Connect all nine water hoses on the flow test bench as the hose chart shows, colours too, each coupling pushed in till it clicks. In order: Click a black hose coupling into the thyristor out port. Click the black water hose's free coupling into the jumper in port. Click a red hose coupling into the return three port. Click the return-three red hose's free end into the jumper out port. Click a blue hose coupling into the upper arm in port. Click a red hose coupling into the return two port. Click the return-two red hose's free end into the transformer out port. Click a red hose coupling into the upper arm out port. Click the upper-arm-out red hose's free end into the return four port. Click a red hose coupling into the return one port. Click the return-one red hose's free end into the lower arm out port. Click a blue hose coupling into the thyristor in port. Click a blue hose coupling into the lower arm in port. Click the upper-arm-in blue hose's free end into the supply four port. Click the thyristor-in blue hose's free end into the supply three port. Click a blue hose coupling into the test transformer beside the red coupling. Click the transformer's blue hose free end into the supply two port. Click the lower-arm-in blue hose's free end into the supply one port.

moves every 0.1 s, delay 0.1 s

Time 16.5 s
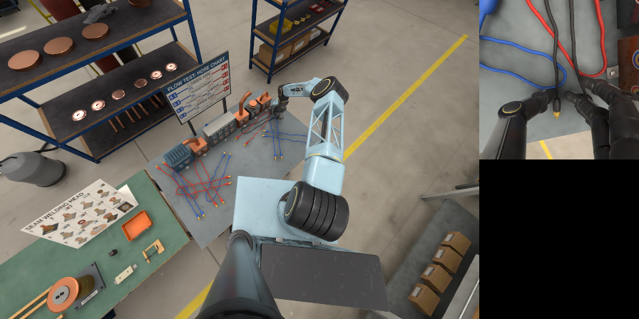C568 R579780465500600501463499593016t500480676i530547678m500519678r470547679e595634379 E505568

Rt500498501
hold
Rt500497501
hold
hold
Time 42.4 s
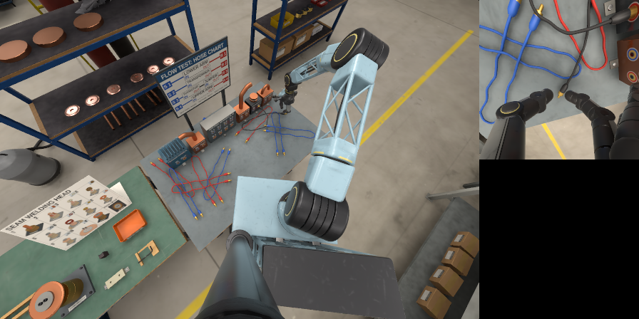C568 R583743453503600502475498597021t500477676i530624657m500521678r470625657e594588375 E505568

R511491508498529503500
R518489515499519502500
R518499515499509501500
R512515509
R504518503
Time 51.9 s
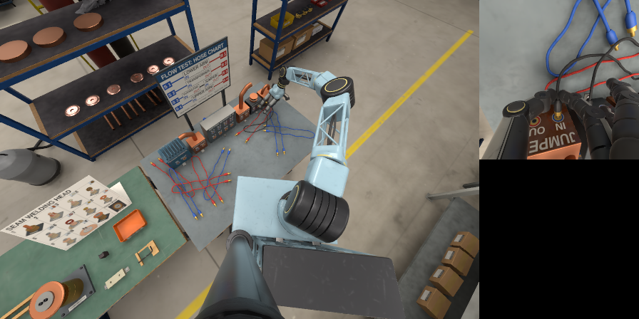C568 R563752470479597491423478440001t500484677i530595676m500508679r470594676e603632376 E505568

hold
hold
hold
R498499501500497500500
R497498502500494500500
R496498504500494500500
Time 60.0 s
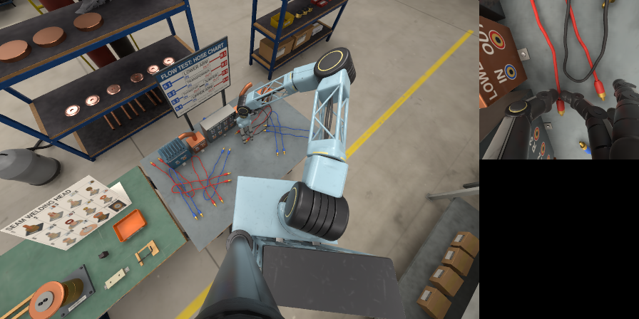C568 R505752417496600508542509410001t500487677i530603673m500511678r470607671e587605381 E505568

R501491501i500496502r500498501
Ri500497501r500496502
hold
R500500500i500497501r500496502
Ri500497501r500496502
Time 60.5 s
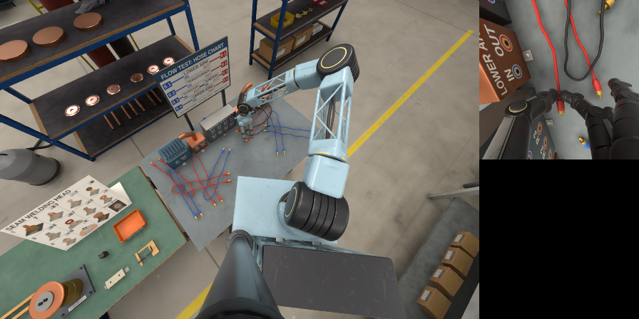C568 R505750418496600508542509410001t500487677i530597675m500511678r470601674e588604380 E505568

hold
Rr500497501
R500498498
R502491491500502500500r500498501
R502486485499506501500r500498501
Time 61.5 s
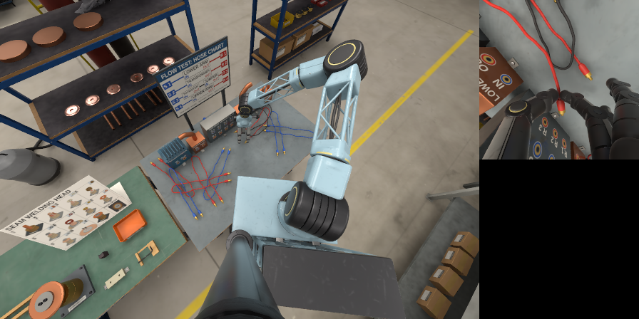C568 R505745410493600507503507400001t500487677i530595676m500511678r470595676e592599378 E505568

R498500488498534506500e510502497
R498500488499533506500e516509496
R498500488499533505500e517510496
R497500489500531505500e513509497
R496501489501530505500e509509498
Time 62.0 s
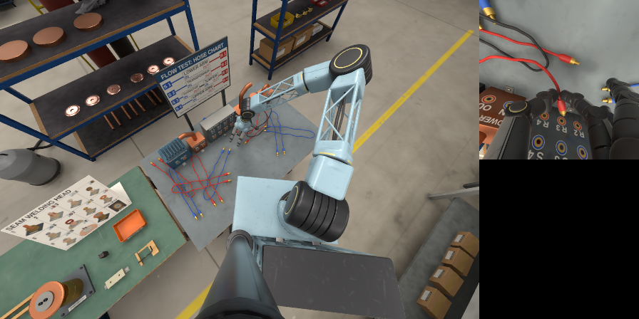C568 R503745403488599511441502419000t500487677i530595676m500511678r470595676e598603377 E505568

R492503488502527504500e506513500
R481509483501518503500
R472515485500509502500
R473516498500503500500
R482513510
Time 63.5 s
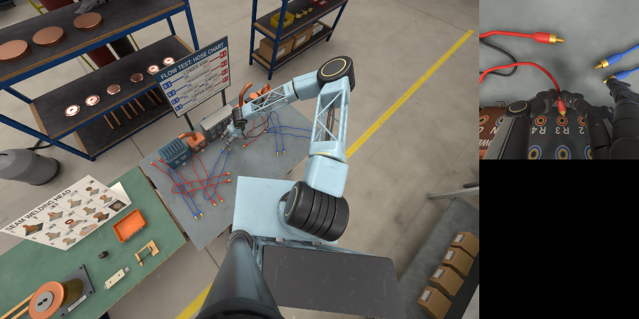C568 R491752401488598516421500439000t500487677i530595676m500511678r470595676e592614380 E505568

R492499511498500499500
R494499509
R494499507
R494499506
R495500505
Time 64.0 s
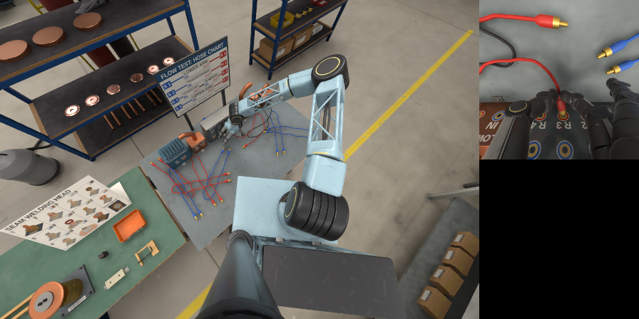C568 R488751406489599513420499439000t500487677i530595676m500511678r470595676e587614382 E505568

R498500504
hold
hold
R499499501
hold
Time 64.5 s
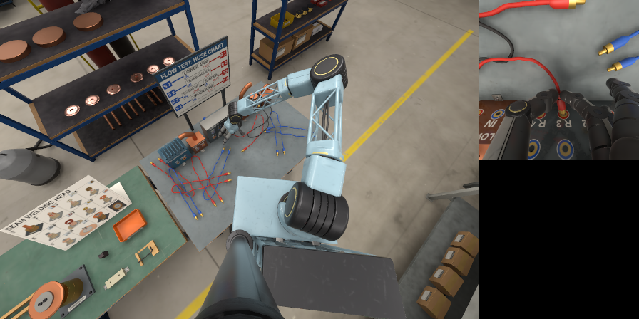C568 R487751407490599513420500439000t500487677i530595676m500511678r470595676e586614382 E505568

R497499500500499500500
R494498499500495500500
R492498499500494500500
R492498500500494500500
R493499503
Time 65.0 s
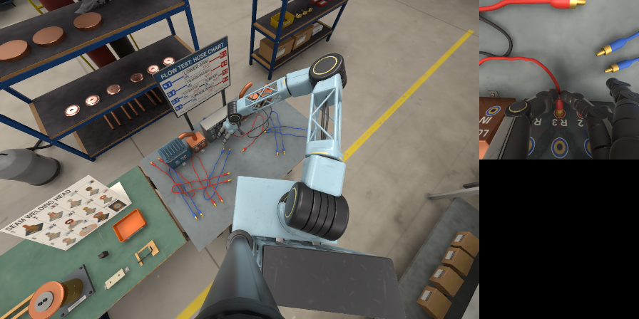C568 R486751406489599512424500435000t500487677i530595676m500511678r470595676e584613383 E505568

R492499507
R492500508
R491499510
R491499511
Rt500522489m500468483
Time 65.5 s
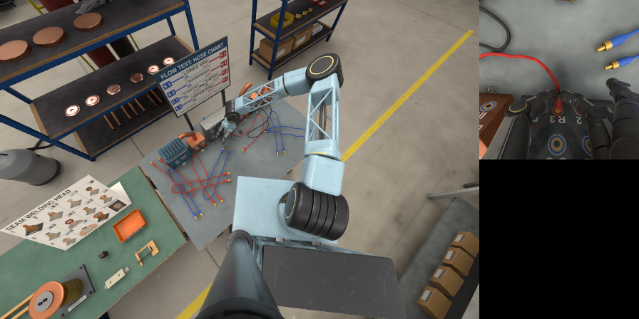C568 R483751409490599511425500433000t500487676i530595676m500511678r470595676e581614384 E505568

R496499503t500519491i500501500m500473486r500501499
R501499498t500516493i500504498m500477489r500503498e505501499
R502499496t500517492i500505498m500476488r500505497
Rt500518492m500475488r500505498
R500499499t500519491i500503499m500474487
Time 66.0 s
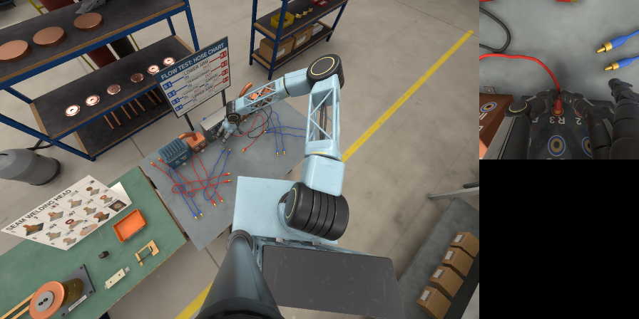C568 R484752407489599512426500433001t500487677i530599674m500511678r470599674e583614383 E505568

Ri500501499m500472486r500501500
Rt500520490i500499500r500499500
R500499500t500518491i500502499m500475487r500501499
R500498500t500507496i500512493m500489494r500511493
R500497500t500494499i500519488m500504499r500516490
R500497500t500490499i500518488m500510500r500516489
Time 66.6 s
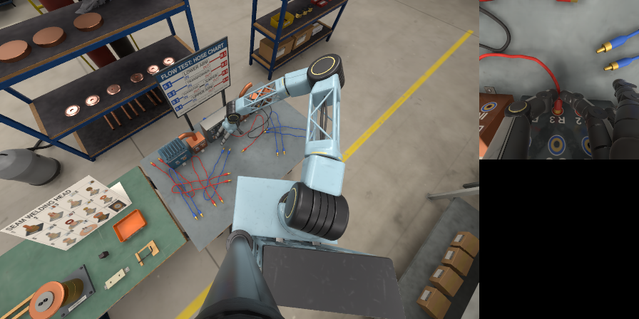C568 R484751407489599512426500433001t500486676i530607670m500511678r470607670e583614383 E505568

R502492498500499500500t500489499i500513489m500511500r500513491
R504484495500498500500t500493500m500508501r500509493
R507478492500491499500t500497500i500505496m500503500r500506495e511481495
R510477488499479498500i500503497e513480494
R513481484498470497500r500504496e515480493
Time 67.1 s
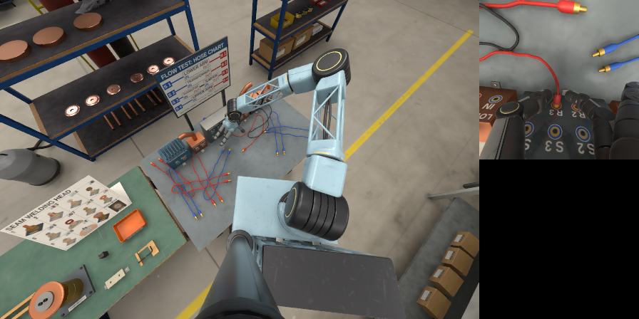C568 R487743404489599510436500423022t500476676i530621660m500521678r470622659e587606381 E505568

R516485481498465497500i500505496e514481493
R517490478498463496500i500503497e512486494
R518493477499463496500e509489495
R518497476499463496500i500505496e507491496
R519499475499463496500i500505496e506491496
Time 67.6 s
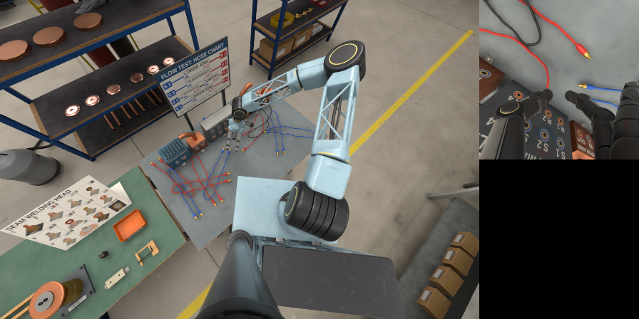C568 R494738394491600502488501401022t500476676i530619662m500521678r470622659e592600379 E505568

R519500476500464496500e505490496
R519501475501464496500e502492497
R518503475501465496500i500501499e500493498
R517505476501466496500e498493499
R515510480501474497500e498498500
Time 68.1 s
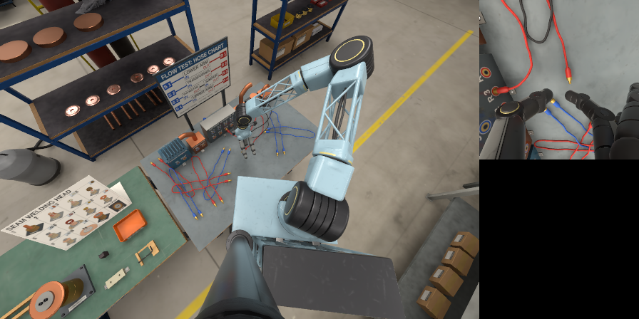C568 R505739380498600500556501417022t500476676i530624657m500521678r470622659e594595377 E505568

R511517486501486498500e499507502
R507518491
hold
hold
hold
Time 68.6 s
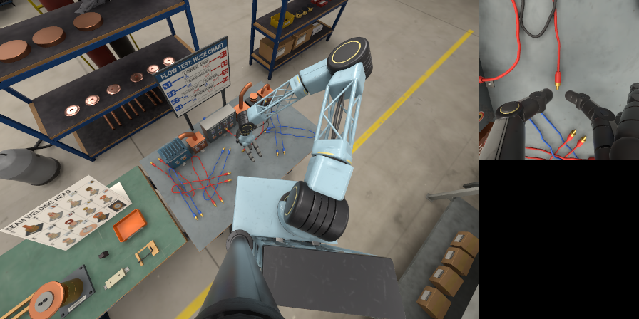C568 R508744376500600501566501425022t500476676i530624657m500521678r470622659e594597377 E505568

R505507505t500503500m500497500r500503497
R510514510499499500500t500502499m500497499r500502498
R513520512t500508498i500497503m500487496r500500499
R513521512t500502500i500500499m500499500r500503497e507516501
R513523511t500503499i500499500m500496499r500504497e507518501
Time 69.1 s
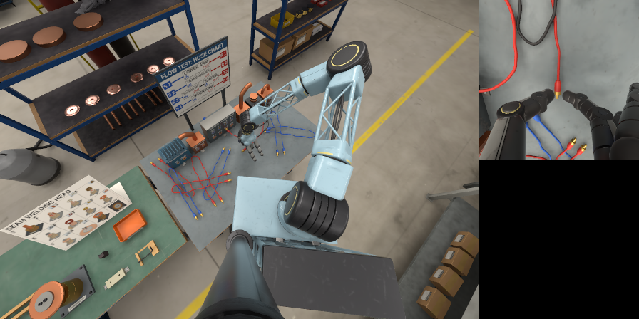C568 R512750380500600500567500425010t500481675i530623658m500514676r470619662e595600377 E505568

R511523510t500510497i500496503m500486495r500502499e505519501
R507522506501499500500t500499501i500502499m500502501r500505496e501516502
R502518503t500504499i500498502m500495499r500500499e500515502
R500510500t500495502i500503498m500510504r500503497e498508502
R500503500500500500500e501503500
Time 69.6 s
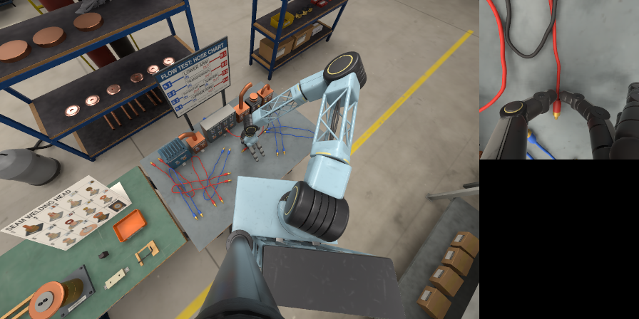C568 R515761383500600500567500426002t500485674i530622659m500510675r470622659e597608378 E505568

Rt500495503m500508503e501501500
Rt500495502
Rt500494502
Rt500494502m500503501
Rt500498502m500500501
R499501498t500503501m500496500
R498500495
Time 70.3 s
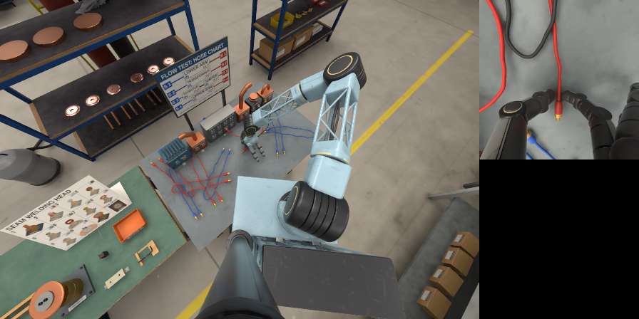C568 R516761383500600500567500426011t500482675i530624657m500516678r470625657e597609378 E505568

Rt500504500m500495500
R499502497t500505500m500496500
Rt500505500m500496500
Rt500505500m500495500
Rt500506500m500494500
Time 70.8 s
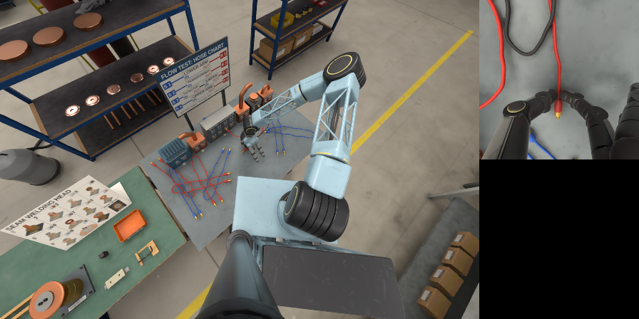C568 R515761382499600500567501426002t500486676i530624657m500511678r470625657e596609378 E505568

Rm500493499
Rt500507497i500499501m500491496r500499501
Rt500516493i500496504m500478489r500494505
Rt500523489i500493506m500467482r500493506
R501502498t500525488i500491508m500466480r500492506
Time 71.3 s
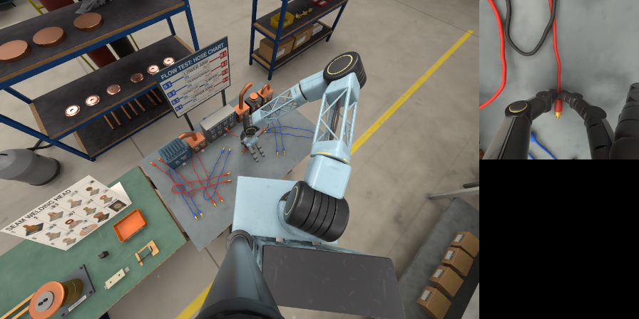C568 R515760382499600501567501426000t500487677i530622659m500510679r470621660e597609378 E505568

R502496499i500491507r500492506
R502488501t500524488i500493505r500492506
R502481502i500495504r500492505
R503479502i500495503r500492505e506483495
R503481502i500497502r500492505e506486495
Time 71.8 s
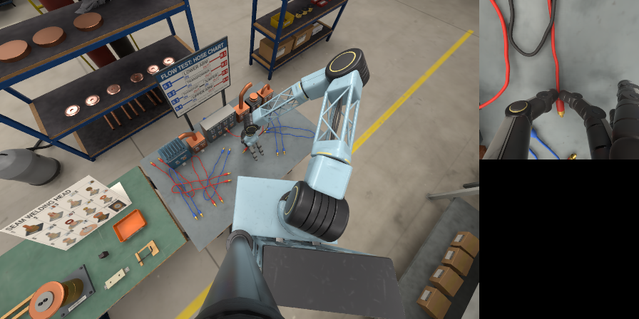C568 R516756382500600500567500426000t500487677i530611668m500509679r470610668e597605378 E505568

R503484502r500492505e504488496
R501490501r500492504
Rr500494503
Rr500495502
Rr500496502
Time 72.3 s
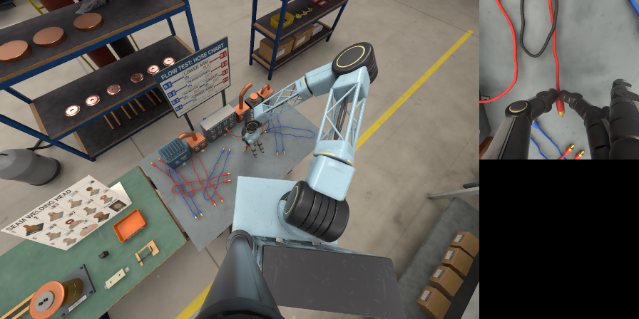C568 R517750383500600500567500426000t500487677i530605672m500509679r470599675e599600376 E505568

hold
hold
R505489499500501500500
R511478498500503500500
R523467501499509500500e523471482
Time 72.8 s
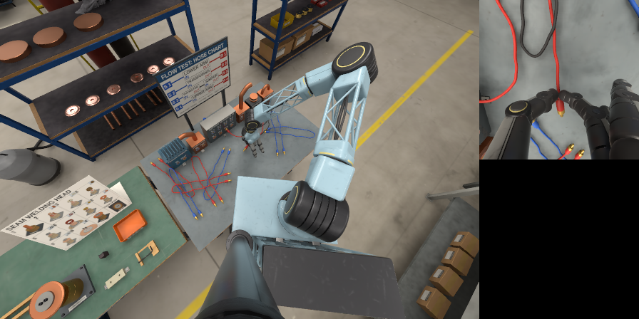C568 R518747383500600500566500425000t500487677i530605672m500509679r470595676e601595374 E505568

R534464506497515499500e532469476
R546467516496522499500e538473472
R554474524496526499500e538479471
R558483530496528499500e539489472
R559488533496527500500e536496474
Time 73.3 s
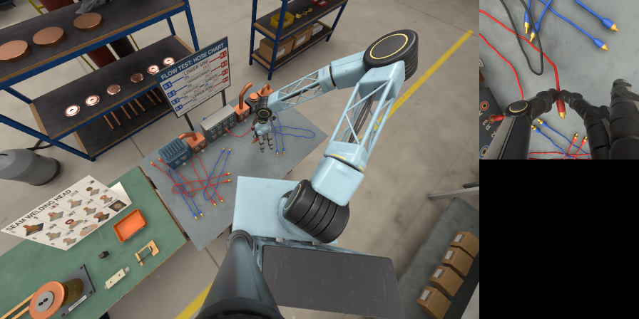C568 R536733388500600496542496409000t500487677i530605672m500509679r470595676e615584363 E505568

R557492537496527500500e532502478
R555494540496527500500e527507482
R551498544496528501500e522515488
R548500548496528501500e516518494
R543504552497527501500e510522500
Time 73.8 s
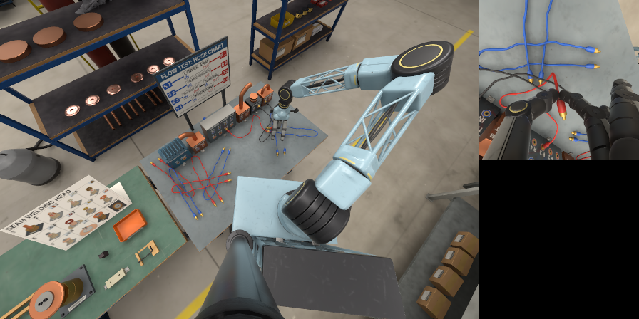C568 R566728410495599489489488401000t500487677i530605672m500509679r470595676e633588352 E505568

R539506556497527501500e504527506
R534510557497527502500e499532511
R530512559498527502500e493533515
R525516560499527502500e488538519
R519519561499527502500e482542522
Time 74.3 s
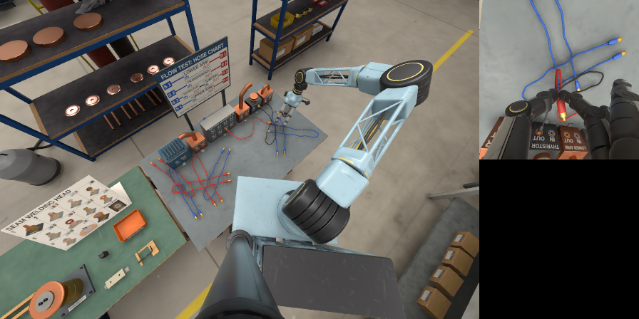C568 R585733439485598487445480419000t500487677i530605672m500509679r470595676e631606358 E505568

R508525559499523502500e473546526
R496529555500518501500e466547527
R484531550501511500500
R478529544
R477523534
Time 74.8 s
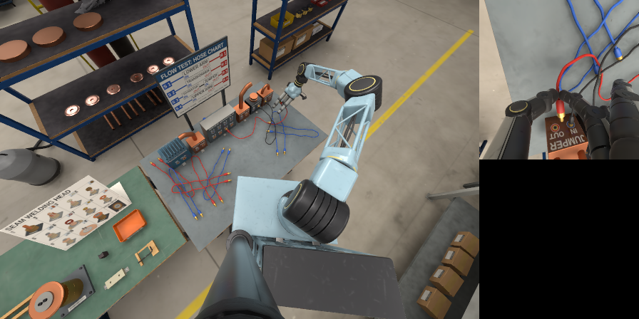C568 R586744464477597490423476441000t500487677i530605672m500509679r470595676e618625369 E505568

R480516525
R488508514
hold
R499501501501500499500
hold
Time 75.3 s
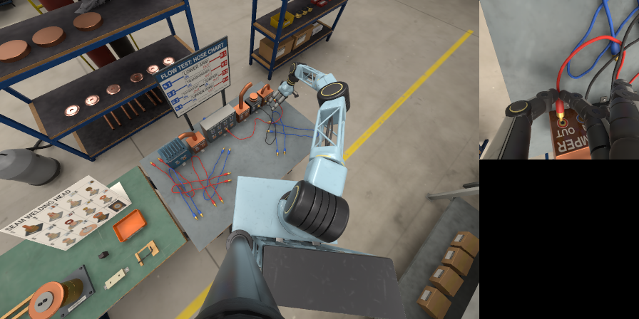C568 R579752475478597491423477441000t500487677i530605672m500509679r470595676e602637376 E505568

hold
hold
hold
R497501501498499498500
R493502503495498496500
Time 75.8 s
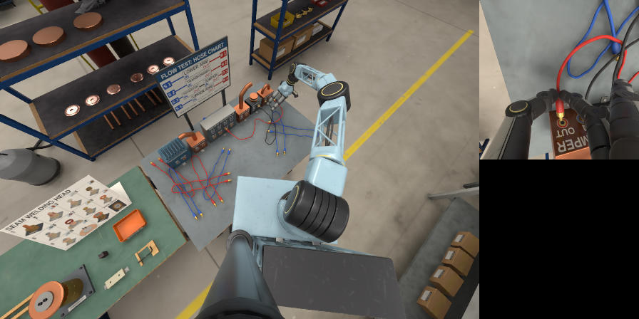C568 R579752476478597491423477441000t500487677i530605672m500509679r470595676e602637376 E505568

R490503506494498495500
R491502506494498494500
R493501505
R494500505498499497500
R495500506
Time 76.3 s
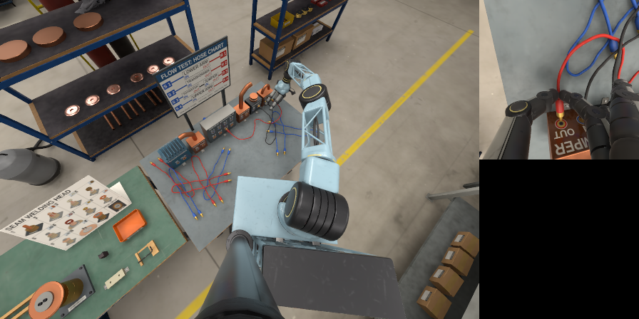C568 R575752478486597483423478441000t500487677i530605672m500509679r470595676e585645381 E505568

R494500506e461525503
Re467522500
R498501500
R500500500500500500500
hold
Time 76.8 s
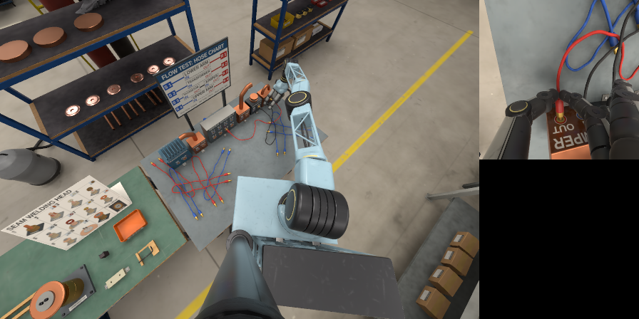C568 R574754480486597482423478441000t500487677i530605672m500509679r470595676e571655382 E505568

hold
hold
hold
hold
R500500501501499501500e522492497
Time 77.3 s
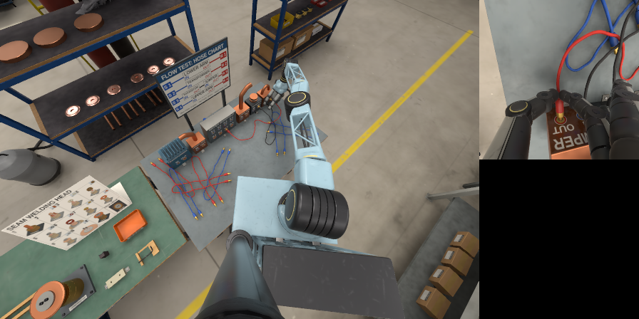C568 R573754480487597482423478441000t500487677i530605672m500509679r470595676e570655382 E505568

R499499500503499503500e546483496
R500497499504498504500m500467481
R498497499504498504500
R496498500503499503500
hold
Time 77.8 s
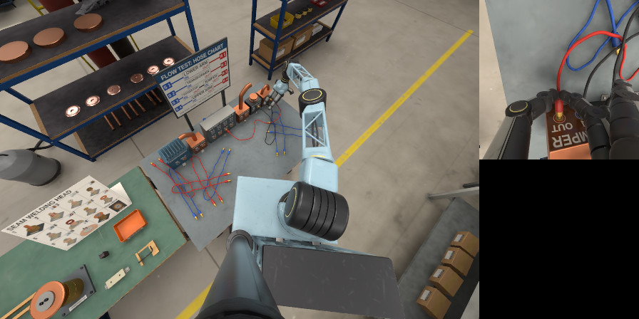C568 R572753480484598486425478437000t500487677i530605672m500509679r470595676e585649380 E505568

hold
hold
R498499502502499502500
R497499502503498503500
R497498503504498504500
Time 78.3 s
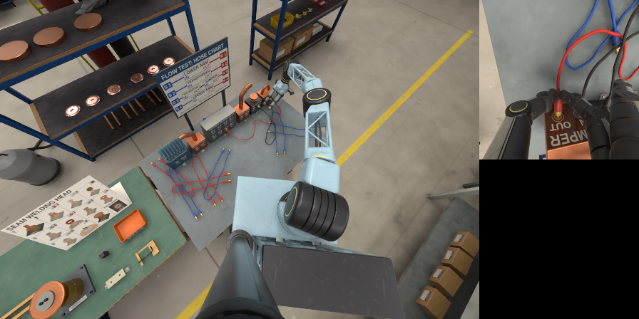C568 R572753480482598487426478437000t500487677i530605672m500509679r470595676e590648379 E505568

R495498503504499504500
R494498506
R493499507
R490500509
R489500510t500522489m500469483
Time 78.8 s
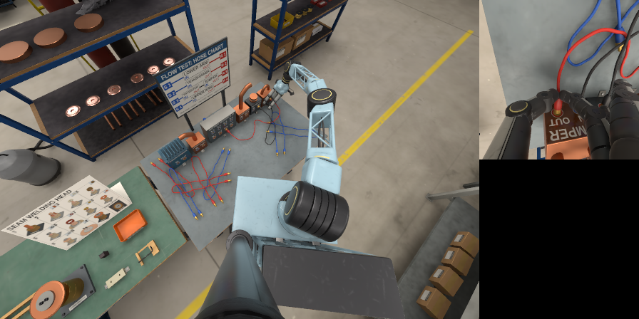C568 R571752481478597491428478435000t500487677i530605672m500509679r470595676e592648379 E505568

R491499509t500523489i500503498m500468482r500501499
R493499506t500523488m500467481
R497499501m500466481
R501499496
R502499495r500499501
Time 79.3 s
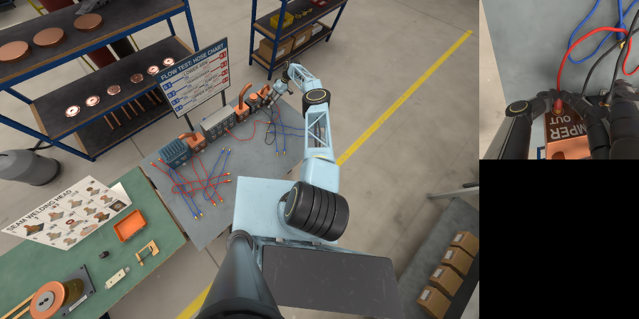C568 R570753482478597490428478435000t500487677i530606672m500509679r470595676e589649379 E505568

hold
Rt500524488
R500499500
Rt500523488i500503498m500467481
Rt500516492i500505496m500477487r500508496
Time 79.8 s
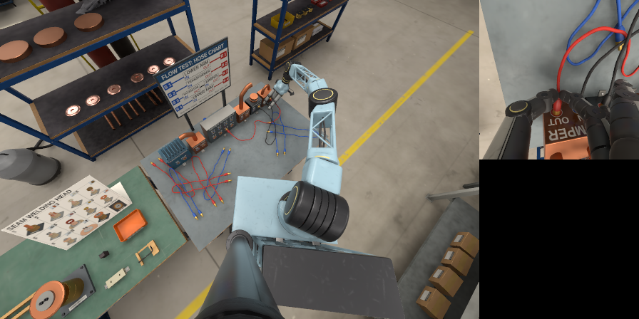C568 R571752481478597491428478435000t500487677i530606672m500509679r470594677e594647378 E505568

R500498500t500501497i500513491m500496496r500517491
R499497500t500491499i500512491m500510499r500521487
R500496500t500490499i500518486m500512499r500518488
R505490494500501500500t500490500i500512490m500512501r500515489e518493496
R510482487500503500500t500495500i500509492m500506501
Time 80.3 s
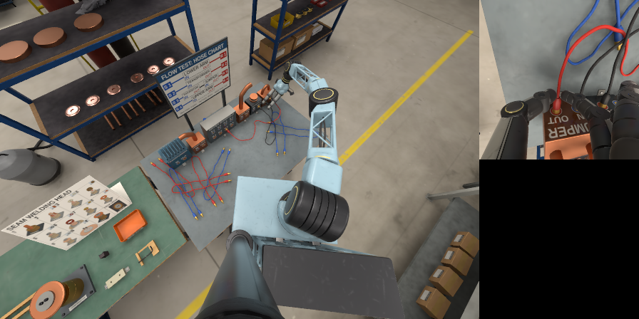C568 R571751481478597491428478434011t500481676i530617664m500516677r470615664e595646378 E505568

R513473481500508499500i500504497m500501500r500504496
R510469477500512499500r500502498
R506470475500513499500r500503497
R499474470500515499500e541465479
R491477465500517498500r500504496
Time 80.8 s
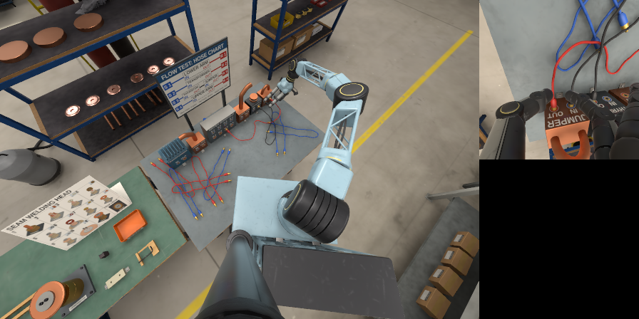C568 R575739472479598496418480446021t500476676i530624657m500521678r470622660e617631370 E505568

R484480461499518498500
R476485459499519498500e519464485
R469492457499521498500r500503497
R463495456499522498500
R462496458498522498500r500503497e491462500
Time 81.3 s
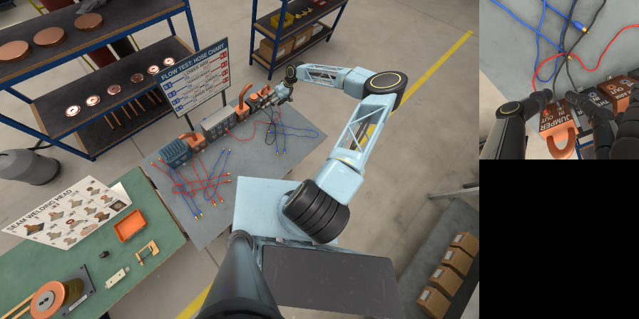C568 R564731450484599504403485480021t500476676i530625657m500521678r470621660e628606360 E505568

R461498459498521498500e486467503
R462499459498521498500e482469505
R462498459498522498500r500503497e477469507
R462498459497522498500e473471509
R461498459497522498500e469473510
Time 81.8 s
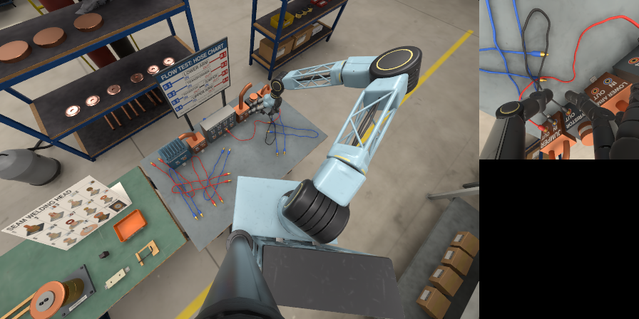C568 R544729429490599507402489519021t500476676i530625657m500521678r470620661e618589363 E505568

R461499459497522498500r500503497e466476511
R460499458497523498500e465479511
R459498457497523498500r500503497e463482511
R459498456497524498500r500503497e462485511
R458498455496525498500r500503497e461488511
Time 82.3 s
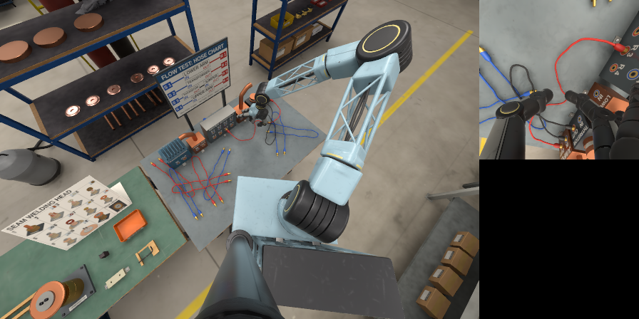C568 R526729410496600506415494553021t500476676i530625657m500521678r470618662e603580368 E505568

R456498453496525499500r500503497e460491511
R454499450496523499500e459493511
R452499448497521499500r500505496e457496511
R451499447497514499500e456498510
R451498447498506500500r500506495e455499508
